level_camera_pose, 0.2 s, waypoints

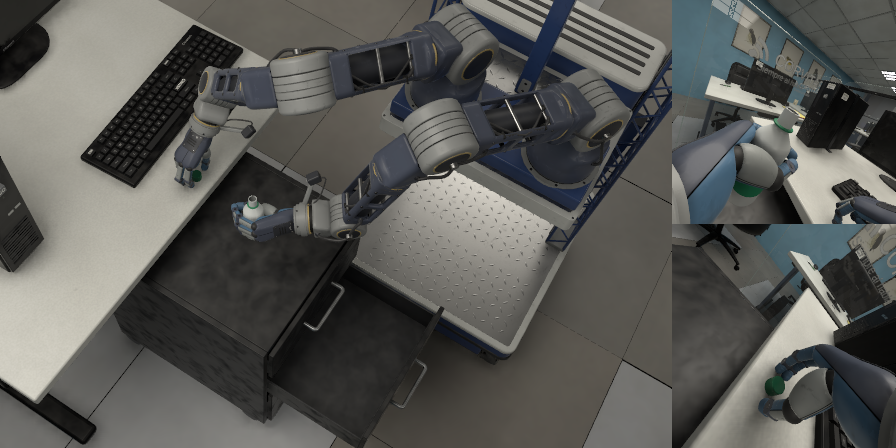R -183 1499 908, 0 100 0, -61 0 -80, 36, tips 13 15 105, 20 64 105, 5 64 105, -9 34 55. L -83 1378 761, -80 23 56, 59 9 80, 0, tips 13 -36 101, 18 -43 102, 3 -38 101, -10 -39 99. Camera 2233, 7 88 47, 100 -8 0
R454875477500600500439500420036t500500500i500500500m500500500r500500500 L479844440420523556559509580000t500500500i500500500m500500500r500500500

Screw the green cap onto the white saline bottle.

R454875477500600500439500420033t500503500i500497500m500497500r500500499 Lt500484493i499508497m500502499r501502499
